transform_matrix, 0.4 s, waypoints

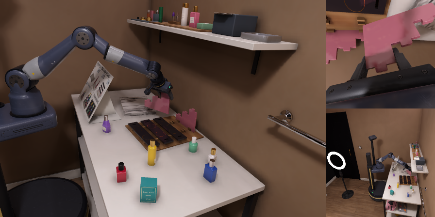R 672 -363 170, 62 12 -78, -20 98 0, 58. Base. Camera -179 -1192 605, 65 65 -40, 73 -69 7
matrix: -0.762 -0.201 0.616 0.672 -0.159 0.980 0.124 -0.363 -0.628 -0.004 -0.778 0.170; gripper: 0.058
base: 0.000 0.000 0.000

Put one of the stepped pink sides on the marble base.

matrix: -0.642 -0.553 0.531 0.684 -0.417 0.833 0.364 -0.216 -0.643 0.012 -0.766 0.181; gripper: 0.048
